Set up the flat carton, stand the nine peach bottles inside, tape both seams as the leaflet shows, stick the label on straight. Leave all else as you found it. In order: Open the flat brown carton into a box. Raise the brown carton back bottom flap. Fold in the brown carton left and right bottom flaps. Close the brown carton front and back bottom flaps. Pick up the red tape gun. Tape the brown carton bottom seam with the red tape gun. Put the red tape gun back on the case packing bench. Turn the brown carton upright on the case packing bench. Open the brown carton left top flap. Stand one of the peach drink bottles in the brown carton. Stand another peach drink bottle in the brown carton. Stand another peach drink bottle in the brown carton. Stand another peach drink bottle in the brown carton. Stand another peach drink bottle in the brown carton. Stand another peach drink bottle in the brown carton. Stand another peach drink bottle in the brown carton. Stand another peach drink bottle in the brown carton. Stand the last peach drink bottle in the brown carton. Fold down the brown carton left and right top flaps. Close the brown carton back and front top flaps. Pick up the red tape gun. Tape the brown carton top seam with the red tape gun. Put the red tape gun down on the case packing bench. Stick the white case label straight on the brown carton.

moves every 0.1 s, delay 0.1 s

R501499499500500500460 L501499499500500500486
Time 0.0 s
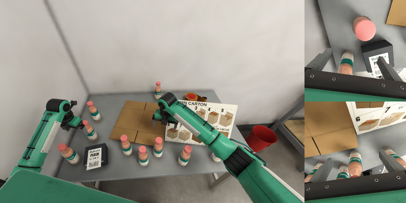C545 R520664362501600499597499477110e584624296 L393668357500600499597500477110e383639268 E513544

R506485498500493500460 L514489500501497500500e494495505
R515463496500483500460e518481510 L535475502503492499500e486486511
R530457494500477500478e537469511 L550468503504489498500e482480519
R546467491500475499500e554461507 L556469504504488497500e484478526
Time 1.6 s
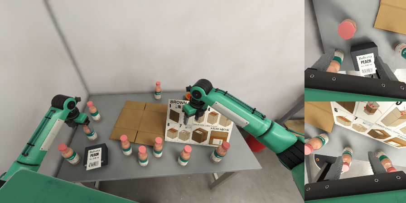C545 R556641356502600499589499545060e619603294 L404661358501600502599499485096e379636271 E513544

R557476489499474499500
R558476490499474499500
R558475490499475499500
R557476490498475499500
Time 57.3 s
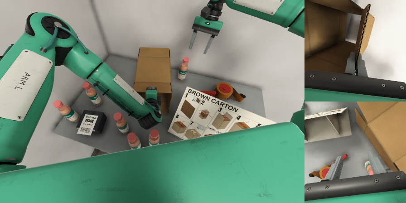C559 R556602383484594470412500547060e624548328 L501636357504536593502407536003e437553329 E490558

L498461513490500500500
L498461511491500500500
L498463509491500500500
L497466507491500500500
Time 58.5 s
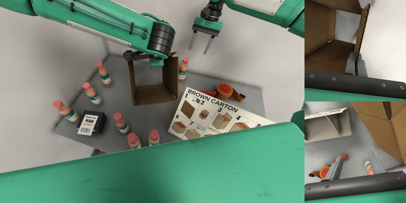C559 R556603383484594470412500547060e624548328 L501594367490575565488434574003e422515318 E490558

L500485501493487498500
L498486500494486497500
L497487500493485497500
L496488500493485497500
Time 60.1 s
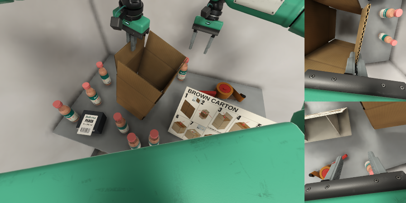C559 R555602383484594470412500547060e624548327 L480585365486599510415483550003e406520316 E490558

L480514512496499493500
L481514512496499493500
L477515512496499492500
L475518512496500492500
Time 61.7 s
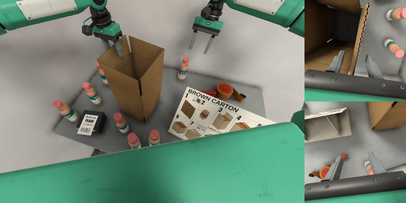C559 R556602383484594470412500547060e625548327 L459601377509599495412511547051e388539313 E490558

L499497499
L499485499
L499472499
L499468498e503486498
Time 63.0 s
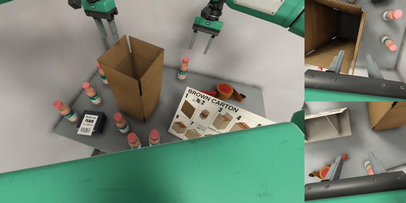C559 R556602383484594470412500547060e625548327 L459581377510599495412511547051e390529311 E490558

R456497504500501500500e469497521 L503488476500473500500e490488489
R445496505e462495525 L502486472500468499500e489484486
R445496505e460497524 L502486471500467499500e489484486
R446497505500501500500e459499522 L504486471500467499500e491484486
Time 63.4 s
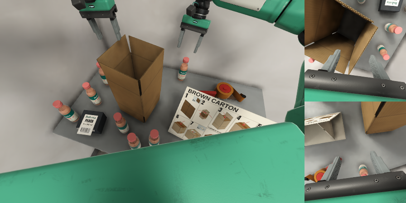C559 R540601385484594470412500548070e614546334 L460577369511599499402511515070e385524306 E490558

R447497505e457500520 L505486472499467498500e492484486
R448497505501501500500e455501518 L505485472499467498500e492484485
R447497505501501500500e454500516 L504485472499467498500e493484485
R447498505500501500500e451501514 L504486471499467497500e493484484
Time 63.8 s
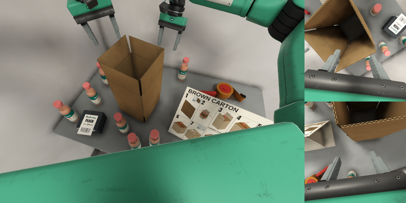C559 R517601388484594470413500549070e597546343 L463571357512599505407513465070e381516299 E490558

R450497505e453502511 L504486471499468496500e495483484
R469498502e470502506 L504486472499468496500e495483483
R491499500501501501500 L505485472499467496500e496483483
L507485472498467495500e497484483
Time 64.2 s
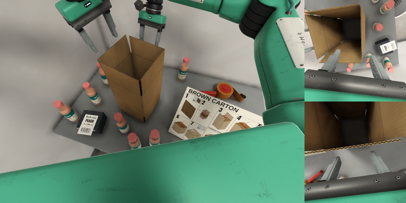C559 R497600390484594470413501550070e580546348 L465565345513599511436517425070e378508291 E490558

L507486472498468494500e497483481
R501499499500500500500 L506487472499468494500
L504487471499468494500
L503491470498467493500e499484479
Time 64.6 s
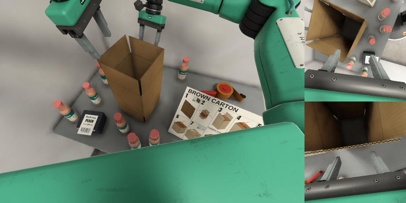C559 R497600391483594470414500550070e579546348 L467559333515597517482519404070e376500282 E490558

L503497473498468493500e500485480
L502510485498468492500e501491488
L500522498498468492500e501496497
L498527509497469491500e503499503
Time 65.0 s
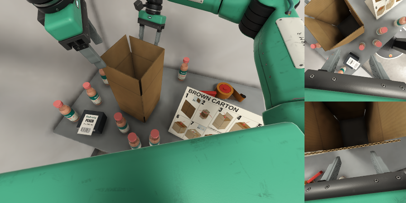C559 R497600391483594470414500550070e579546348 L468559323516596523533516407070e376493273 E490558

L497527514498469491500
L496526515498469491500
L497527514498470490500
L497536514499479493500e507505516
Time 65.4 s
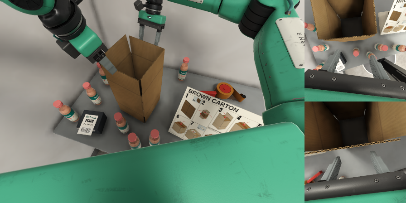C559 R497600391483594470414500550070e579546348 L466571328517595527574506433070e377492274 E490558

L496546514500489496500e509509523
L498554510
L500554504500499500500e502530534
L500533500500500500500e497527523
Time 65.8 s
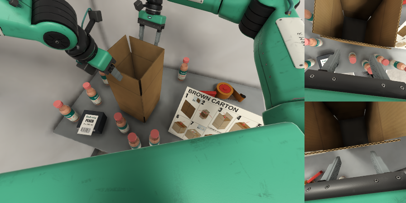C559 R497600391483594470414500550070e579546348 L465591335518594530587499450070e381496284 E490558

R500498498 L500510498e497513508
hold
hold
hold
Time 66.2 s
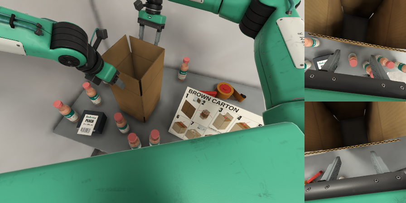C559 R497600391483594470414500550070e580546348 L465600334518594530587499450070e380503289 E490558

L500500500
R501500501 L500501501
R501500501
L501500499
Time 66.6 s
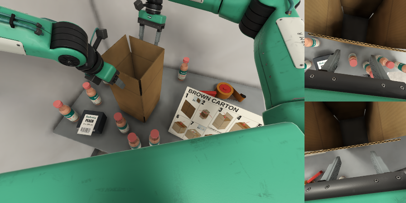C559 R497600391483594470414500550070e579546348 L465600335518594530587499450070e380503289 E490558

hold
hold
hold
R496499489 L506498508
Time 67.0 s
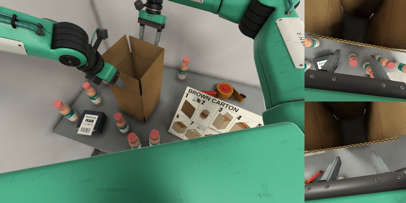C559 R498600391483594470414500550070e579546348 L465600335518594530587499450070e380503289 E490558

R491498480501499500500 L512497516500500501500
R489499477502499500500 L514499519499500502500
R488501476502500499500 L514502521498500501500
R487506476502500498500e497498500 L513506522498500501500
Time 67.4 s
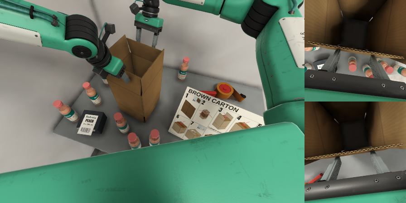C559 R494600384483595472413499550070e581545348 L469600342516595528587500450070e385503294 E490558

R487512475502499498500e495500501 L512511522498500501500
R489518477502499499500e497504501 L511517520498500501500
R492520481502499499500 L509519517498500501500
R495519486 L505519512498500501500
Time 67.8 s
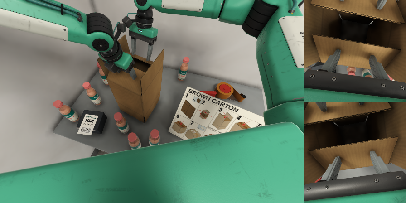C559 R489606375486596476413500550070e581545348 L474606351514596524587500450070e392507302 E490558

R497518490501500499500 L502517507499500501500e509509511
R499515494 L501514504
R500512496501500499500 L500511502499500501500
R500512497501500499500 L500510501
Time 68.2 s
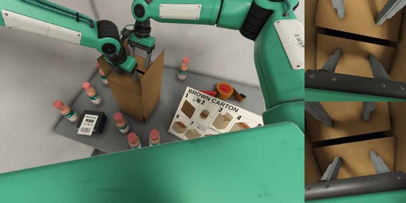C559 R488612372487597478413500550070e580547348 L475613354512597522587500450069e397511307 E490558

R500510498 L500509500499500500500
R500507498 L500506500
hold
hold
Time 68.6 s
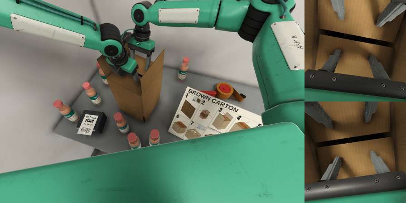C559 R488615372488597479413500549070e579549348 L476615355511597521587500450070e398513309 E490558

hold
R501510501502500500500 L499509497499500500500
R502518503503500499500 L498518495498500501500
R504523507503501499500e497507501 L496523491497500501500
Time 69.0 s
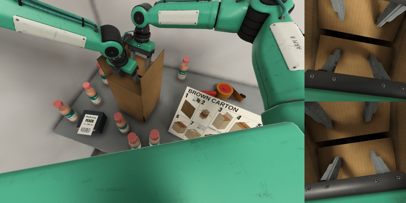C559 R488618372489597481413500549070e579549349 L475618355511597520587501450070e398514310 E490558

R505523510503501499500 L495523488497500501500
R506521513503500499500 L493521485497500501500e494517505
R508517514503500499500 L492517483497500501500e488521503
R506509510502500499500 L494509488e490515501
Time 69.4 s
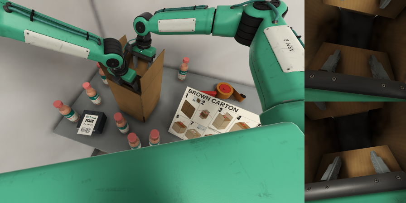C559 R490627376491598484413500550070e578552349 L473627350509598516587501450070e398519312 E490558

Le496508501
hold
L500500497
hold
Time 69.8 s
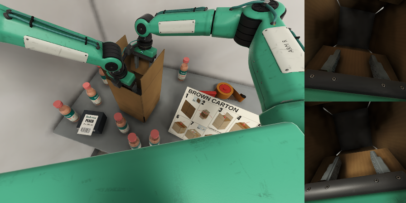C559 R491628378491598485413500550070e578553349 L472628348509598516587500450070e395522312 E490558

R500498499 L500499499
R496491492499499501500 L504491506501500500500
R492482484498499502500 L508483512502500499500
R492476484497500502500 L508477512503500498500
